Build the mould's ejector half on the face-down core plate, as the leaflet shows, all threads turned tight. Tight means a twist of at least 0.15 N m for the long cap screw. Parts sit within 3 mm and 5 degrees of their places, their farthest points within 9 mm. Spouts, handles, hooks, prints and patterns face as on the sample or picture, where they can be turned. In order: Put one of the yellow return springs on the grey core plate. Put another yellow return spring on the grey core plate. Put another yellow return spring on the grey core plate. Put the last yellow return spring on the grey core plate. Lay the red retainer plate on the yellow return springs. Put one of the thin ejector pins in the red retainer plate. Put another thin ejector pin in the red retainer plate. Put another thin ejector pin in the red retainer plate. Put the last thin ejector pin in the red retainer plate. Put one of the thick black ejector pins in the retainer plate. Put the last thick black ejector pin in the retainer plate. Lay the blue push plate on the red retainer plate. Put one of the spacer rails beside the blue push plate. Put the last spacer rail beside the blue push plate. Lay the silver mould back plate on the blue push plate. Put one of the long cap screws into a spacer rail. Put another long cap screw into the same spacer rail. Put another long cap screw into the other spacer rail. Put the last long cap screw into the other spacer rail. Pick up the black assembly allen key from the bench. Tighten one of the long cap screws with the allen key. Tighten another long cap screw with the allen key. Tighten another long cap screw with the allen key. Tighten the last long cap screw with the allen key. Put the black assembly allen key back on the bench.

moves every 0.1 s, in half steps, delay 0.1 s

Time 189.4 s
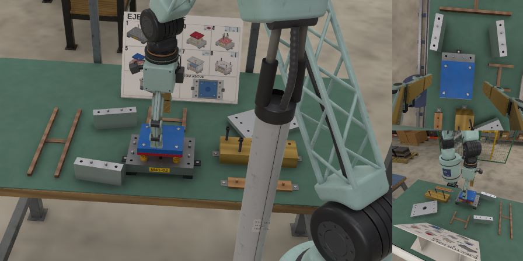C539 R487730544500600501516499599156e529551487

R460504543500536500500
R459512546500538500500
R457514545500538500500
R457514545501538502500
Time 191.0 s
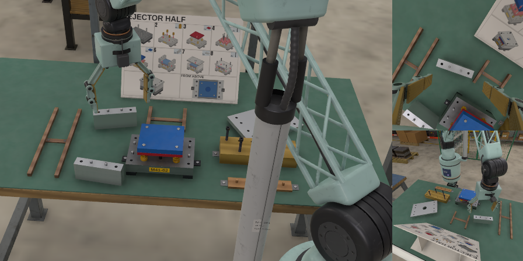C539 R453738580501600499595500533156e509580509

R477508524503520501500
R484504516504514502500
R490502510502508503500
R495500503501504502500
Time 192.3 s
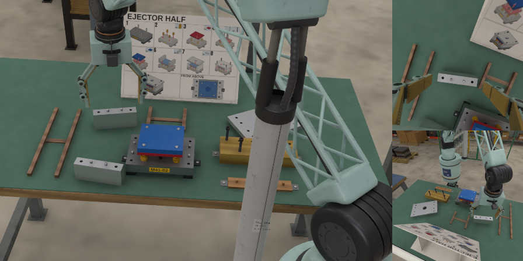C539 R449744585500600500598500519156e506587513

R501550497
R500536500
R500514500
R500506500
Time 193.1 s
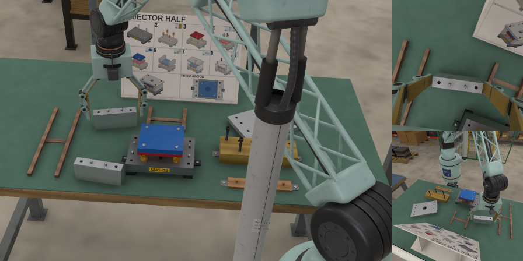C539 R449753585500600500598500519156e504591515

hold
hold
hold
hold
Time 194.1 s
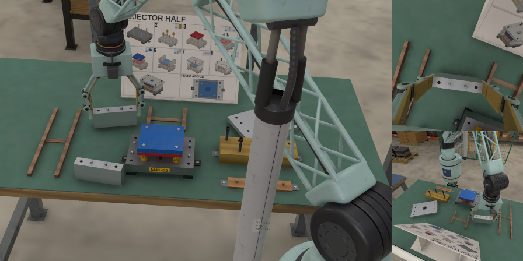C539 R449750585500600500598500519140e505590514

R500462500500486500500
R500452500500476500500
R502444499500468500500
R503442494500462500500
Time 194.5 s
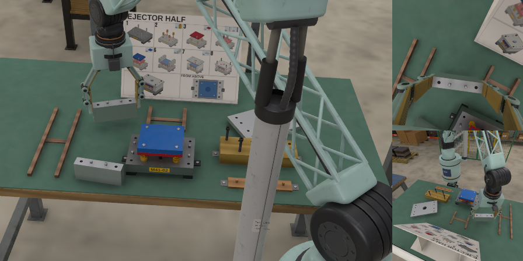C539 R449742585500600500594500534140e507585511

R507440484500462500500
R513446470500462500500
R517458461500462500500
R521472451499460498500
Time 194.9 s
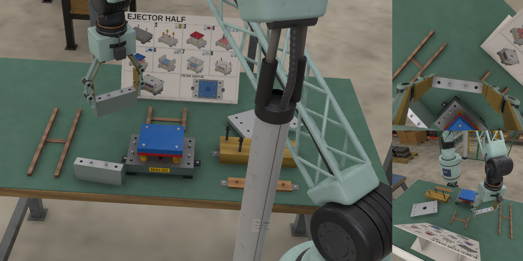C539 R451733580499600501583500556139e509578507

R523480448499460498500
R524486445498462497500
R524488445496462498500
R524490445497462499500
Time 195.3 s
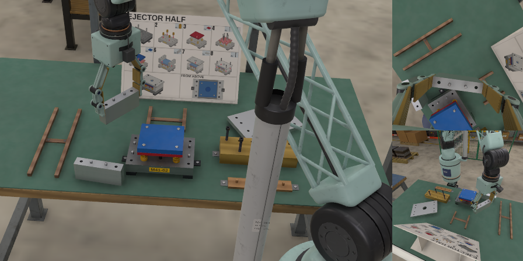C539 R456730568500600501561499579139e513568499

R527488446497462499500
R527488446499462498500
R525488447498462497500
R522490446498462497500
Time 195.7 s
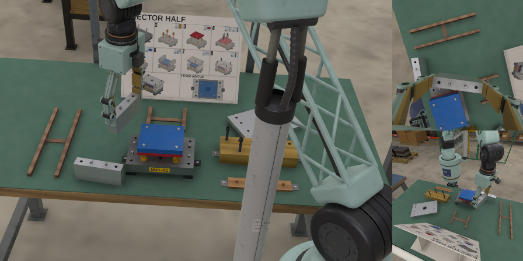C539 R461729557500600501536499593139e516561492

R522488446497462499500
R521492451497464499500
R520496459497470499500
R514502469496478498500
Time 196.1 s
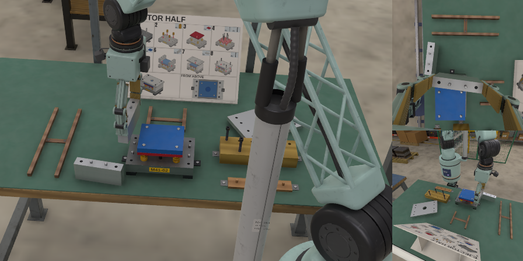C539 R465728547500600501511499599140e519556487

R512508477499484498500
R509520483499490498500
R507530484
R503530489
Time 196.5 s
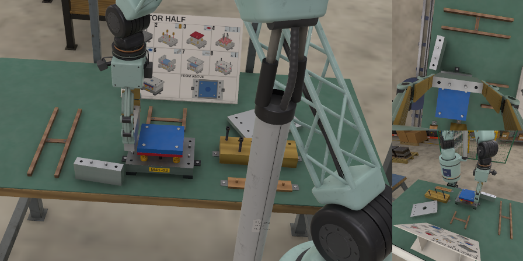C539 R467732543500600501503499600139e518556487

R502520495
R502506499
hold
hold
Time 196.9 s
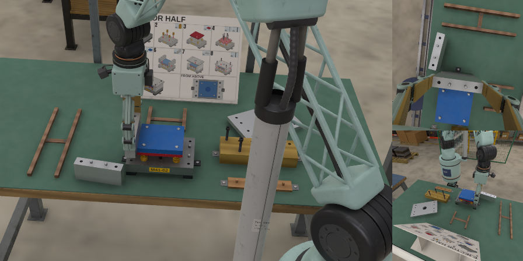C539 R468735542501600500504500600140e516558488

hold
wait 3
R500510500
R500522500
R500528500
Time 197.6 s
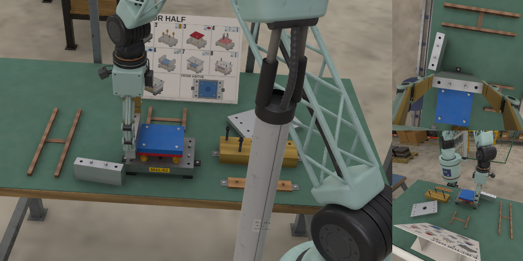C539 R468738543500600500504500600139e515559489

R502520499
R500514500
R500514500
R500518500
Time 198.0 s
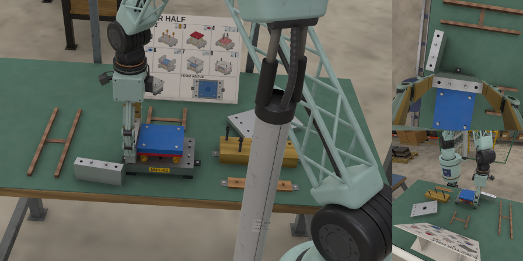C539 R468741543501600500504500600140e514561491

R500520500
R500520500
R500520500
R500520500
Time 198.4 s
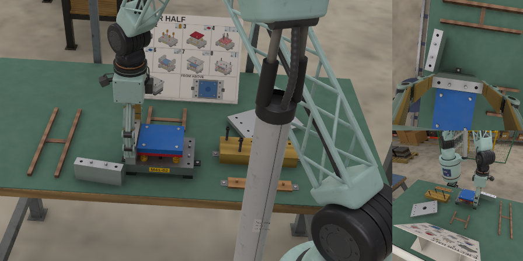C539 R468743543500600501504499600140e513562491

R500520500
R500508500
R500502500
R500496500
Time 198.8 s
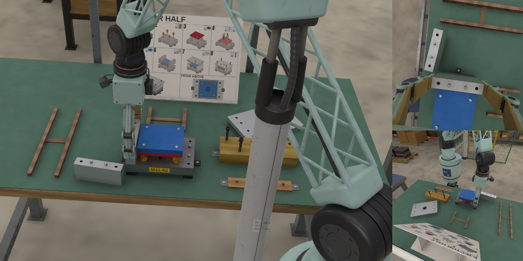C539 R468743543501600500504500600140e513563492

R500492500
hold
hold
R500496500500500500500
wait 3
R500498500500500500516
R500496500
hold
R502496499
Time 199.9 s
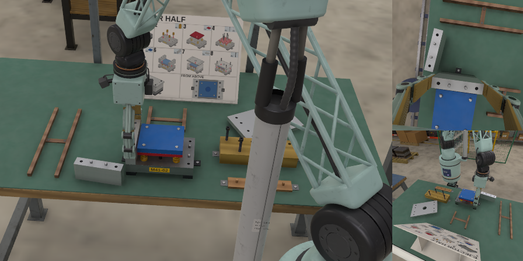C539 R468743543501600500504500600152e513562491

hold
hold
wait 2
R500494500
R500482500
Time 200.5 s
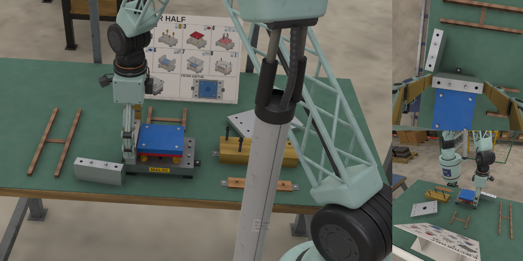C539 R468742542501600500504500600156e513562491

R500470500
R500462500
R500464500500498500500
R500472500500492500500
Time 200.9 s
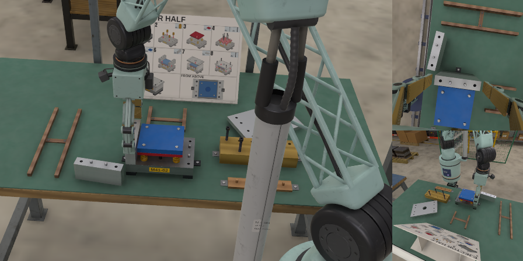C539 R468736542500600500504500600156e516558488

R496478498500482500500
R492478493500472500500
R486478487500466500500
R480486481500462500500
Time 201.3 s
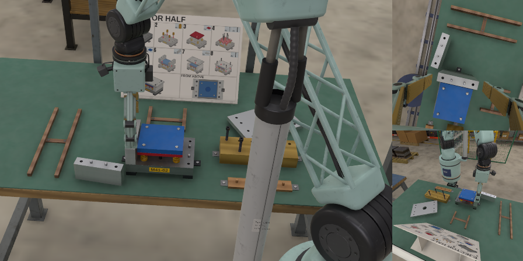C539 R467732542500600500492500600156e518556486

R476496477500460500500
R474504474500460500500
R475508475500460500500
R473512476500460500500
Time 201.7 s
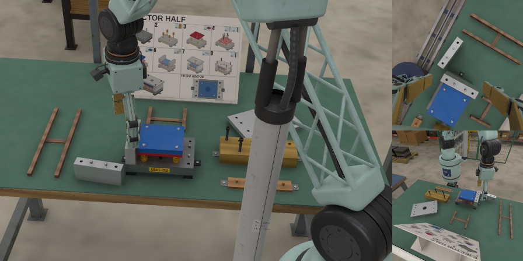C539 R462730537500600501461499592156e514555482

R475510475498460501500
R475508475498460501500
R475510475498462501500
R474510474500462500500
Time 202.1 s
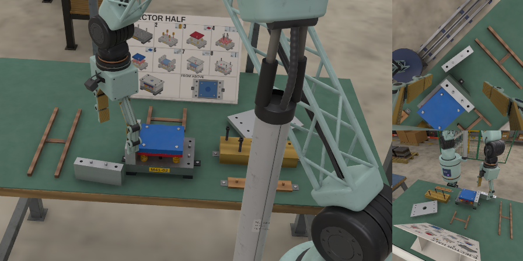C539 R457732532500600500436500577156e511557480

R475510475500462500500
R474510474498460501500
R473510476498460501500
R475510475498460501500
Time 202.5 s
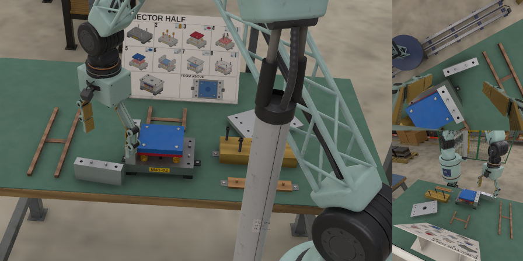C539 R451735526501600500417500556156e506558478

R475508475501462502500
R476510477501464502500
R480512481500466500500
R486514487498472501500
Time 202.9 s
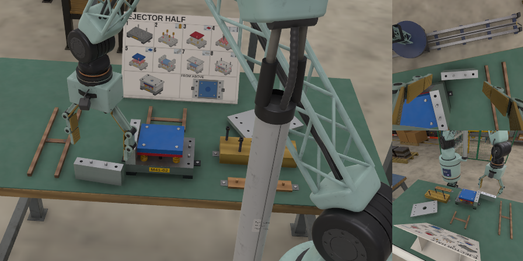C539 R446737522500600501405500531156e502560476

R492514493498480501500
R498510497498488501500
R499508498500492500500
hold
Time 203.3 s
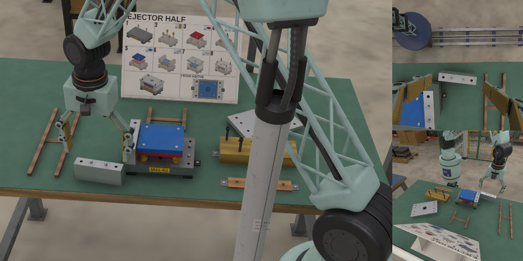C539 R445739520500600500402500518156e501561476

hold
hold
hold
hold
R500518500
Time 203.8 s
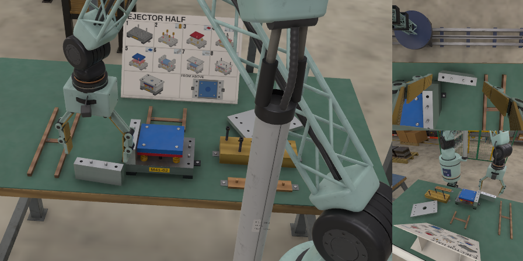C539 R445739520500600500401500517156e501561476

R503536501
R501554502
R500556500
R500548500
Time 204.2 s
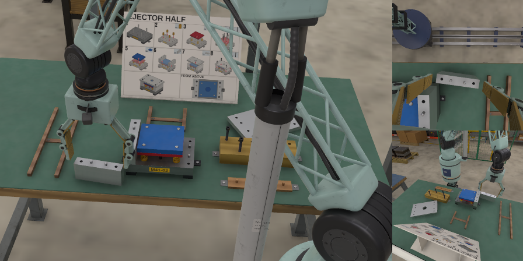C539 R445749520501600500401501517156e497566479

R500534500
R502516499
hold
hold
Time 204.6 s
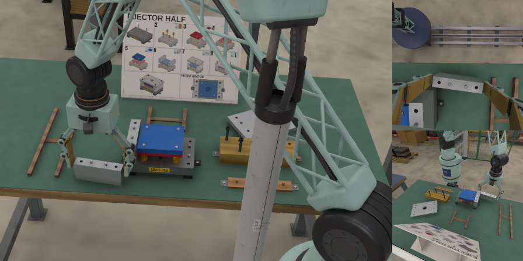C539 R445753520500600500401500517156e494569481

R500498500
R500500500500500500472
hold
hold
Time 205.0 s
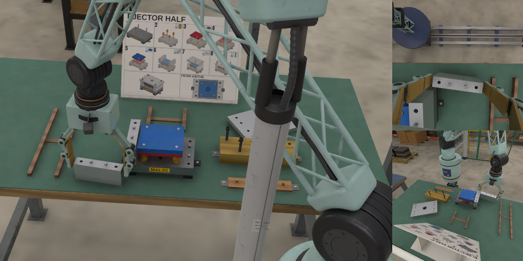C539 R445753520500600500401500517144e495569481

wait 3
R500498500
R500494500
R500486500
R500478500
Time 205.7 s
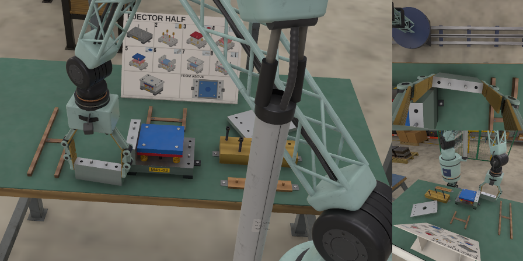C539 R445753520500600500401500517140e495569481

R500472500500502500500
R498462501500508500500
R500452500500516500500
R500434500500526500500
